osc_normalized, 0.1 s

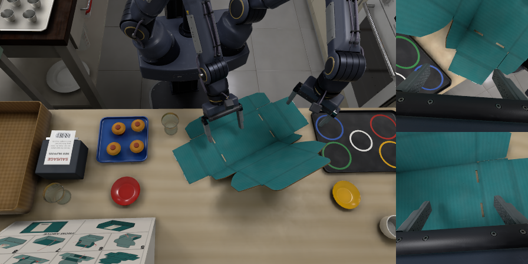R 486 29 47, 57 14 -81, 24 -97 0, 110. L 504 276 144, 0 0 -100, -78 -63 0, 110. Base. Camera 827 -177 875, -39 12 -91, 20 98 5

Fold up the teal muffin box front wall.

[0.031, -0.040, 0.000, -0.001, 0.001, -0.022, -1.00, 0.055, -0.046, -0.001, -0.002, 0.001, -0.023, -1.00, -0.031, -0.009, 0.024]
